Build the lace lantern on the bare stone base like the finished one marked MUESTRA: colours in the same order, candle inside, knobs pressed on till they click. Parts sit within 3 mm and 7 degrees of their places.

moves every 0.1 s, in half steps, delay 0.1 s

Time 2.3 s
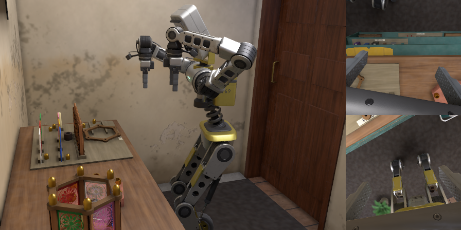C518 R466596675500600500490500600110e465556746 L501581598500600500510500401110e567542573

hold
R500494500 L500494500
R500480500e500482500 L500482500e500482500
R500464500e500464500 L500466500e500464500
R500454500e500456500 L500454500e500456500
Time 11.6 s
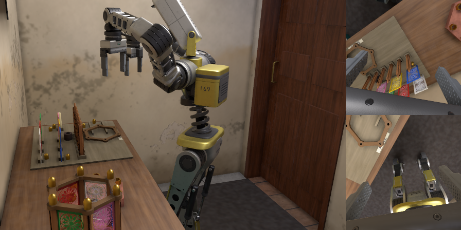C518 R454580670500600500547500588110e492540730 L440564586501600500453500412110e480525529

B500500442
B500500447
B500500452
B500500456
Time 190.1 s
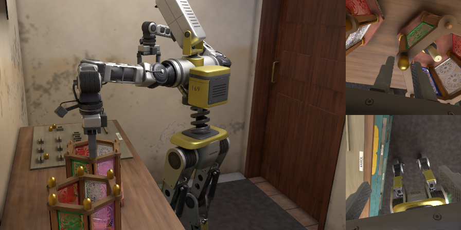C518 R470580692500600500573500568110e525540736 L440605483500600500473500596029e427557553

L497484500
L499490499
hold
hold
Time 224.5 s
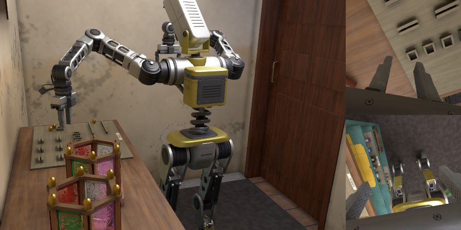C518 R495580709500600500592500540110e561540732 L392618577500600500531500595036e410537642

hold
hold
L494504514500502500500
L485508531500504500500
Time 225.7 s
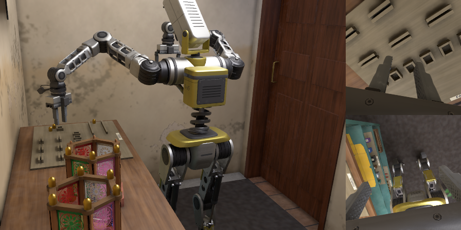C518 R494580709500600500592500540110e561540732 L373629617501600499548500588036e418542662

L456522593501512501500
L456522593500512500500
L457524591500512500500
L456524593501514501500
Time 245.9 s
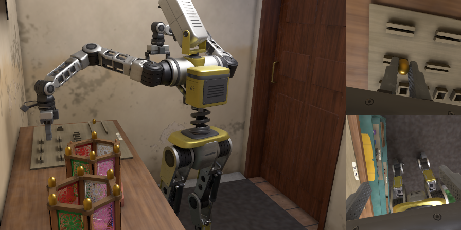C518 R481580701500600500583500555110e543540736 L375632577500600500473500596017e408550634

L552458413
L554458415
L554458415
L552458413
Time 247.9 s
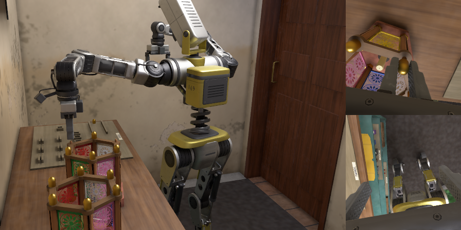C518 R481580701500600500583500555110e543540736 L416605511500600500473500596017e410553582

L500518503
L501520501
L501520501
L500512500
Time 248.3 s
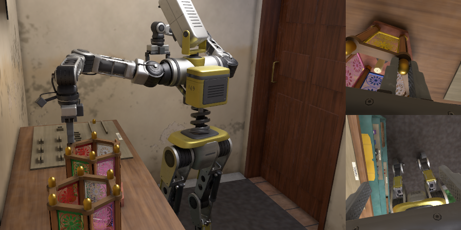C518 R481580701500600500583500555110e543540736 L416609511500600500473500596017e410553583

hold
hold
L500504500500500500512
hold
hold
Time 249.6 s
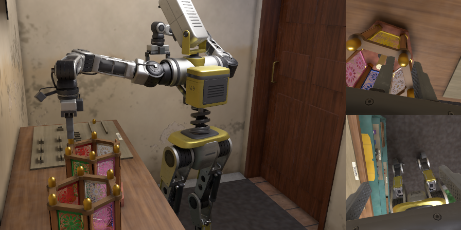C518 R481580701500600500583500555110e543540736 L416602511500600500473500596029e410552583

hold
hold
L500500500500500500471
hold
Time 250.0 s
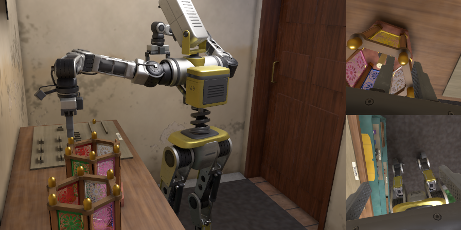C518 R481580701500600500583500555110e543540736 L416602511500600500473500596000e410552582

hold
hold
L500502500
L500508500
L500514500
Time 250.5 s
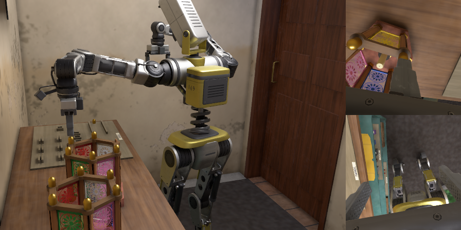C518 R481580701500600500583500555110e543540736 L416603511500600500473500596000e410552583

L499520499
L499528499
L500538497
L499542499
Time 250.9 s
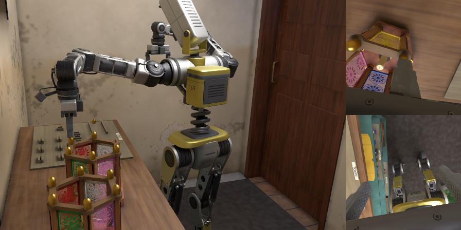C518 R482580702500600500583500555110e543540736 L416604511500600498473502596000e410552583

L499546499
hold
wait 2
L500536500
L500524500
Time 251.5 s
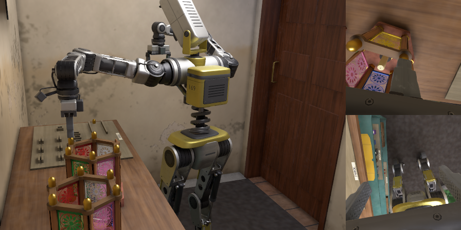C518 R482580702500600500583500555110e543540736 L416604511500600497473503596000e410552583

L500514500
L500506500
L500504500
hold
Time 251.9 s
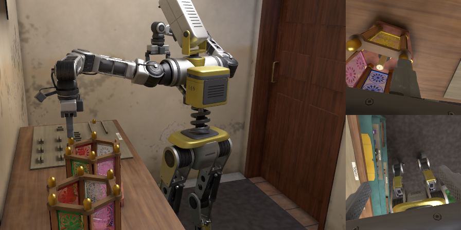C518 R481580701500600500583500555110e543540736 L416604511500600500473500596000e410552583

hold
L500486506
L498470516
L495474541
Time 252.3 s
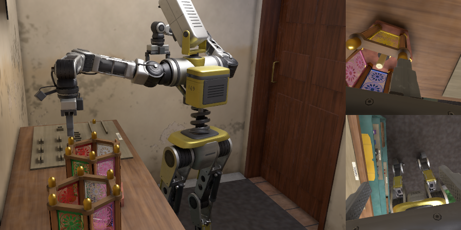C518 R481579701500600500583500555110e543540736 L416600513500600500473500596000e410551584

L495488561
L494498545e495470544
L497500517e507466516
Le514462500
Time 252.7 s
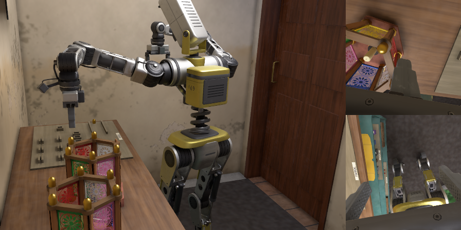C518 R481580701500600500583500555110e543540736 L415599521500600500473500596000e409544593

Le517460497
Le518458496
Le521458496
Le523460495
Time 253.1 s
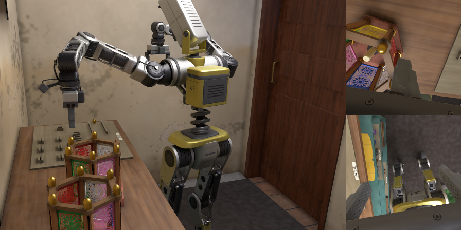C518 R481580701500600500583500555110e543540736 L415599521500600500473500596000e413535592

Le524462493
L497504511500502500536e523464500
L493514551e512468538
L489520589
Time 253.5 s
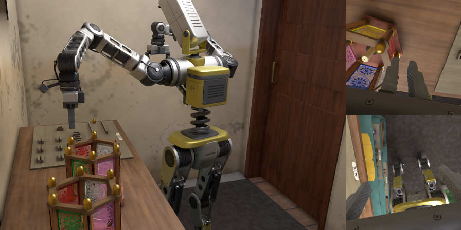C518 R481580701500600500583500555110e543540736 L415600525500600500473500596036e418527595

L488524606
L488526606
L488526606e514478581
L487526604e520480578
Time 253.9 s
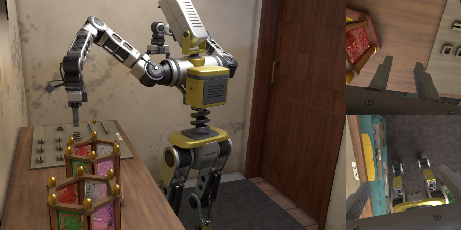C518 R481579701500600500583500555110e543540736 L411607552500600500474500596036e419522614

L487526604
L488526606
L488526606
L487526604
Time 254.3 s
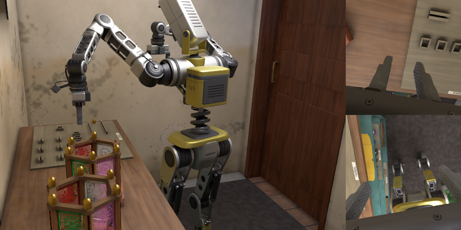C518 R481580701500600500583500555110e543540736 L409612572500600500474500596036e424521633

L487524604
L487524604
L487526604
L487526604
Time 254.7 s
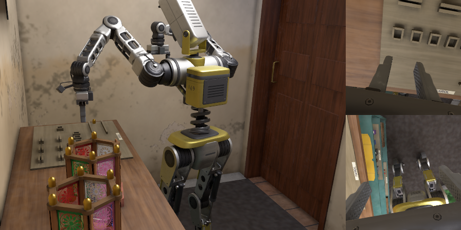C518 R481580701500600500583500555110e543540736 L406618596500600500474500596036e432524651

L490526604
L490526604
L487526604
L484524604
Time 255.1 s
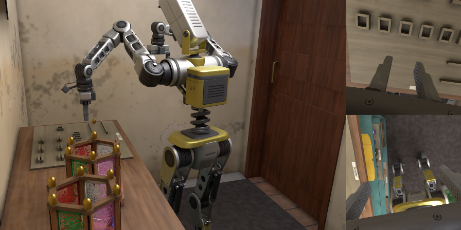C518 R481580701500600500583500555110e543540736 L403624619500600500474500596036e443530665

L487524604
L487526604
L487526604
L487526604
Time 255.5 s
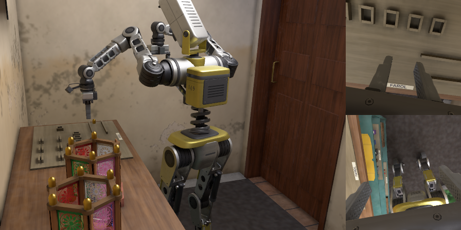C518 R481580701500600500583500555110e543540736 L400629642500600500474500596036e453537674

L487526604
L487526604e521530519
L487526604e515530516
L487526604e510528513
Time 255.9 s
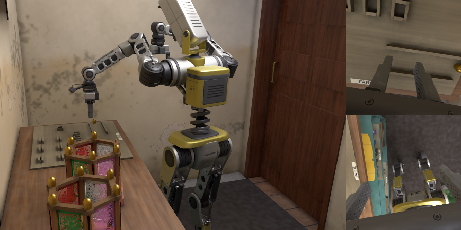C518 R481580701500600500583500555110e543540736 L398635666500600500474500597036e458544679

L487526604e496524507
L487526604e491526506
L486528600500498500500e484532504
L487530590e476532501
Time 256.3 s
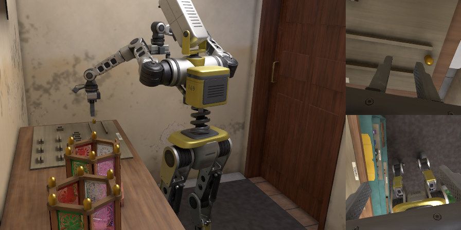C518 R481580701500600500583500555110e543540736 L395641689500600499473501596036e457551681

L492530564
L495526532
L498516510
hold
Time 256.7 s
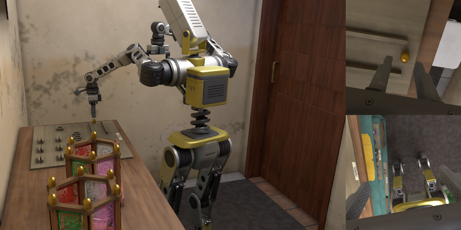C518 R481580701500600500583500555110e543540736 L394647698500600499473501596036e454556681

L500500500
hold
hold
L500510503
L500522503
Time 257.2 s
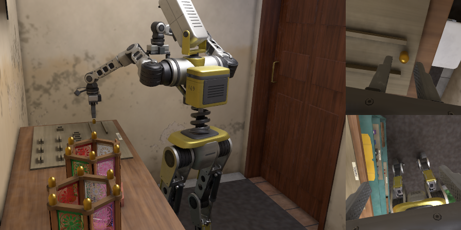C518 R481580701500600500583500555110e543540736 L394648698500600500473500596036e454557681

L501532501
L500536500
L500530500
L500520500
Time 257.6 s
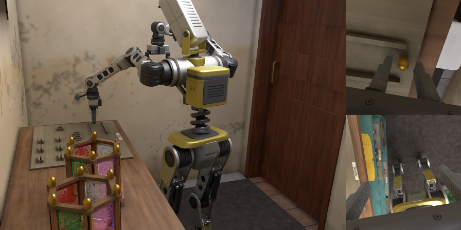C518 R481580701500600500583500555110e543540736 L394655698500600500473500596036e452561681

L500510500
hold
hold
L500500500500500500464
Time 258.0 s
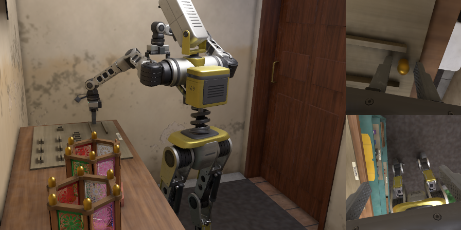C518 R481580701500600500583500555110e543540736 L394656698500600500473500596035e452562681

hold
hold
hold
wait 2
L500484497
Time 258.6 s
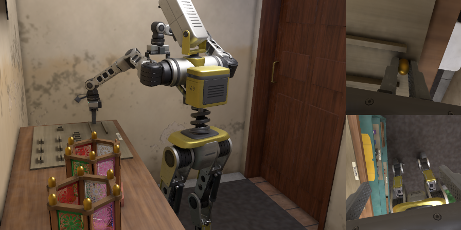C518 R481580701500600500583500555110e543540736 L394656698500600500473500596017e452562681

L500468489
L506458463
L511456434e513440493
L513462415
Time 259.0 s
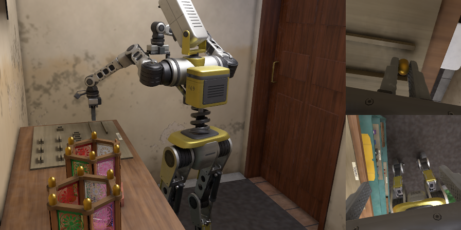C518 R481580701500600500583500555110e543540736 L395648690500600500473500596017e454553680

L516470404
L517474400
L517474400
L520474400
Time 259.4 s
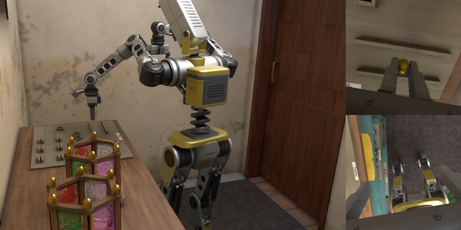C518 R481580701500600500583500555110e543540736 L398641669500600500473500596017e455542677

L520474400
L520474400
L521476401e475456466
L524476401e474456461
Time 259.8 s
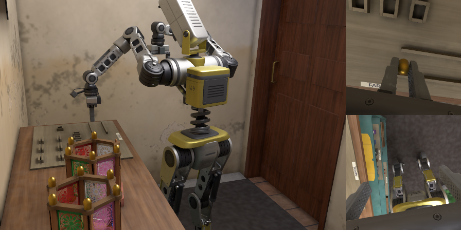C518 R481580701500600500583500555110e543540736 L403636646500600500473500596017e451532671

L524474401e474462461
L526474403
L527474404
L527474401
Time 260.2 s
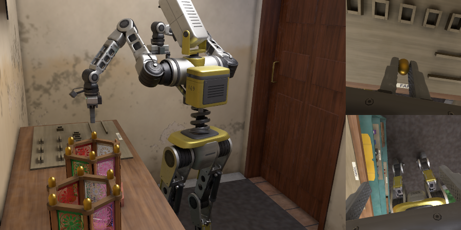C518 R481580701500600500583500555110e543540736 L409630625500600500473500596017e444524661

L527476401
L529476403
L530474404
L533474404
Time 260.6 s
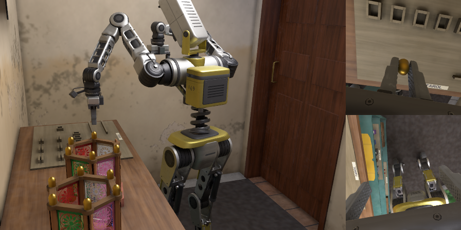C518 R481580701500600500583500555110e543540736 L416624600500600500473500596017e437518648

L533474404
L533474404
L533476404
L533474404
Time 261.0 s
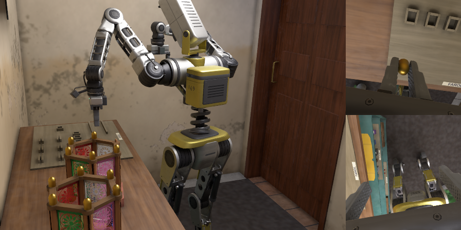C518 R481580701500600500583500555110e543540736 L424618579500600500473500596017e431514633

L536474404
L537474406500502500500
L536474404
L537474406
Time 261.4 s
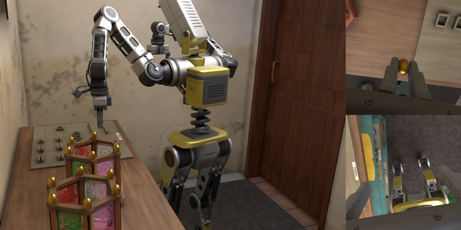C518 R481580701500600500583500555110e543540736 L432613561500600501474499596017e428512616

L540476406e488510430
L541476407e471530436
L544474407e457550438
L544474407e456562431
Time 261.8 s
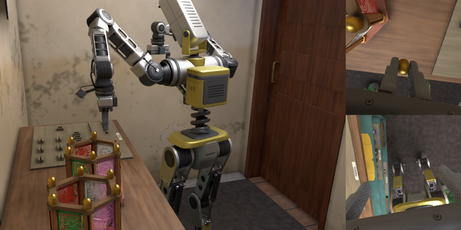C518 R481580701500600500583500555110e543540736 L441607540500600501474499596017e423519601

L543476409e463572424
L543480412499498501500e472580419
L541486421e479586420
L529500447e487572440
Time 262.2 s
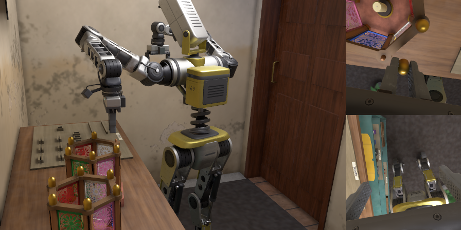C518 R481580701500600500583500555110e543540736 L451603521500600500473499596017e416536583

L515512472e492552466
L506510489e495528486
hold
hold
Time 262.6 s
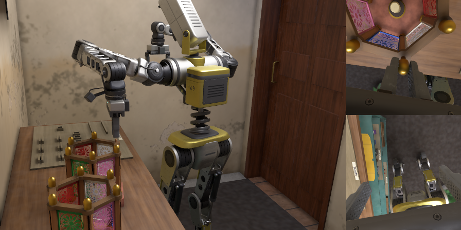C518 R481580701500600500583500555110e543540736 L452604517500600500473500596017e415543578

hold
L501508499
L501518499e496518496
L500522500e493522498
L500520500e496520496
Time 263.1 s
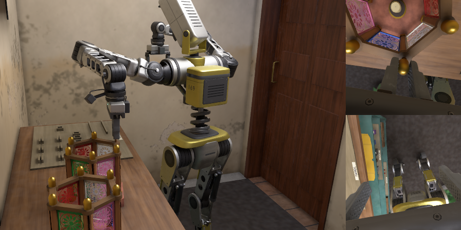C518 R481580701500600500583500555110e543540736 L453607517500600500473500596017e414546578

L501512501
hold
L500502500
hold
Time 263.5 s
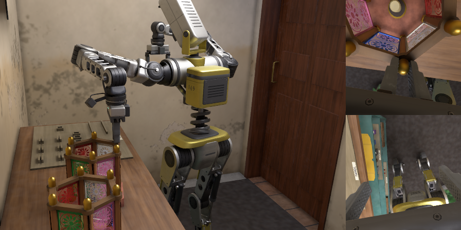C518 R481580701500600500583500555110e543540736 L453609517500600500473500596017e414547577

L500502500500500500512
L500502500
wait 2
L500498500
L500486500
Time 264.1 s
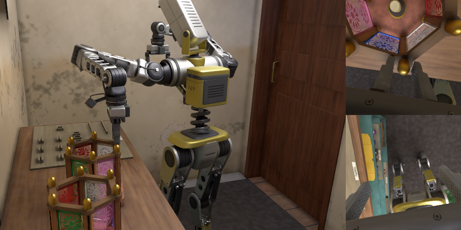C518 R481580701500600500583500555110e543540736 L453609517500600500473500596029e414547577

L499474499
L499472499
L500476500
L500482500
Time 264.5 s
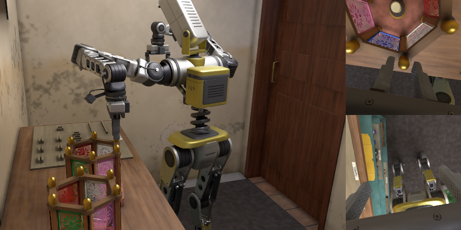C518 R481580701500600500583500555110e543540736 L453604517500600500473500596029e414547578

L500490500
L500496500
hold
L500500500500500500471
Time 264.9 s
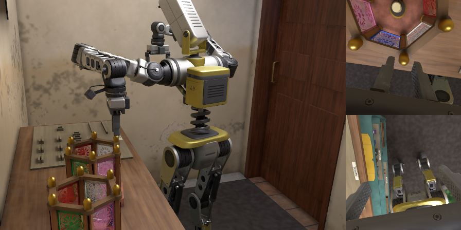C518 R481580701500600500583500555110e543540736 L453602517500600500473500596029e414546578

hold
hold
hold
hold
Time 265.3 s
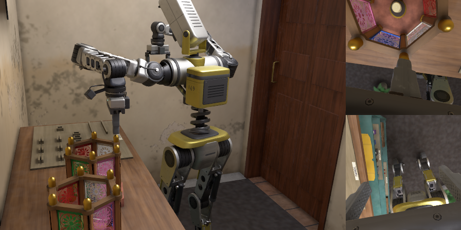C518 R481580701500600500583500555110e543540736 L453602517500600500473500596000e414546578

L500508500
L499516501
L499522501
L499528501
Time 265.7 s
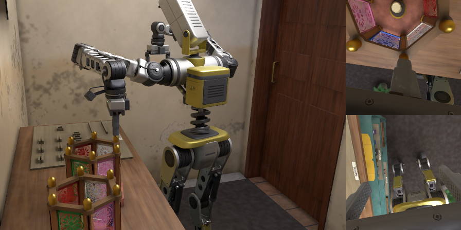C518 R482580702500600500583500555110e543540736 L453604517500600499473501596000e414546578

L499536501503500500500
L497544500
L497544500
L497546503
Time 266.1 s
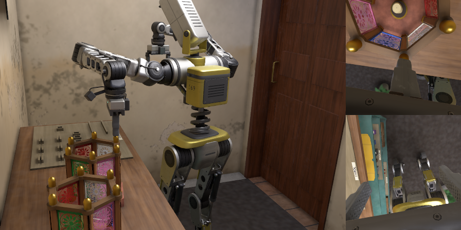C518 R482580702500600500583500555110e543540736 L452604517500600498473502596000e414546578

hold
L499544501
L499536501
L499524501
L500514500
